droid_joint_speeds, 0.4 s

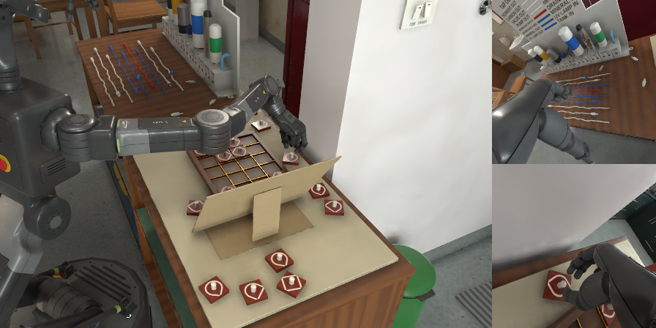R joints 93 52 -89 59 52 -89 93, 591 -558 70, 0 0 -100, 9 -100 0, 23, tips 15 28 124, 24 66 125, 6 66 125, -10 40 66, -21 40 59. L joints 118 38 -55 98 79 -115 54, 468 185 414, 0 0 -100, -100 0 0, 96, tips 15 12 123, 21 -106 124, 4 -106 125, -13 -107 122, -28 -104 102. Torso joints 205. Base. Camera -522 -1042 926, 68 40 -61, 52 -86 1

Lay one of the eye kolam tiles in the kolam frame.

[-0.09, -0.02, 0.01, -0.05, -0.02, 0.08, 0.03, 0.85, -0.001, 0.008, 0.001, -0.001, -0.010, 0.001, 0.000, -0.012, 0.001, 0.003, 0.000, 0.000, -0.001, -0.003, 0.000, 0.00, 0.00, 0.00, 0.00, 0.00, 0.00, 0.00, 0.00, 0.000, 0.000, 0.000, 0.000, 0.000, 0.000, 0.000, 0.000, 0.000, 0.000, 0.000, 0.000, 0.000, 0.000, 0.000, 0.000, 0.000, 0.000, 0.000]
